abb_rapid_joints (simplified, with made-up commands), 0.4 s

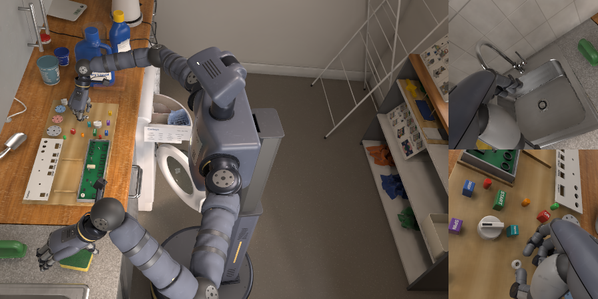R joints 51 63 -61 67 101 -67 -70, 519 -465 24, -9 -18 -98, 44 87 -21, 9, tips 17 30 107, 18 65 108, 7 43 74, -10 40 66, -22 39 60. L joints 81 72 -42 108 79 -97 29, 489 388 402, 0 0 -100, -100 0 0, 96, tips 15 12 123, 21 -106 124, 4 -106 125, -13 -107 122, -28 -104 102. Torso joints 826. Base. Camera 323 920 1431, -21 -62 -76, -98 17 13
T_ROB_R: MoveAbsJ [50.7,63.4,-60.7,67.3,101.3,-67.2,-69.7], v10, fine, tool0;
T_ROB_R: g_MoveTo 9.3;
T_ROB_R: Set_thumb [17.4,29.7,106.5];
T_ROB_R: Set_index [17.6,64.6,108.0];
T_ROB_R: Set_middle [6.5,43.3,73.8];
T_ROB_R: Set_ring [-10.2,40.5,66.3];
T_ROB_R: Set_little [-21.5,38.7,59.8];
T_ROB_L: MoveAbsJ [81.2,72.3,-41.7,107.7,79.1,-97.4,29.2], v10, fine, tool0;
T_ROB_L: g_MoveTo 96.0;
T_ROB_L: Set_thumb [15.1,12.0,123.1];
T_ROB_L: Set_index [21.1,-105.7,124.2];
T_ROB_L: Set_middle [4.0,-106.2,125.3];
T_ROB_L: Set_ring [-12.5,-106.9,121.5];
T_ROB_L: Set_little [-28.1,-104.4,102.2];
Set_torso [826.2];
Set_base [0.0,0.0,0.0];

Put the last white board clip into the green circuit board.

T_ROB_R: MoveAbsJ [51.6,62.4,-64.3,65.1,102.7,-65.1,-71.2], v50, fine, tool0;
T_ROB_R: g_MoveTo 9.0;
T_ROB_R: Set_thumb [17.4,29.5,106.5];
T_ROB_R: Set_index [17.0,64.5,107.9];
T_ROB_R: Set_middle [6.5,43.4,73.5];
T_ROB_R: Set_ring [-10.1,40.5,66.6];
T_ROB_R: Set_little [-21.2,38.7,59.9];
T_ROB_L: MoveAbsJ [81.5,72.1,-41.7,107.6,79.1,-97.8,29.2], v10, fine, tool0;
Set_torso [824.5];
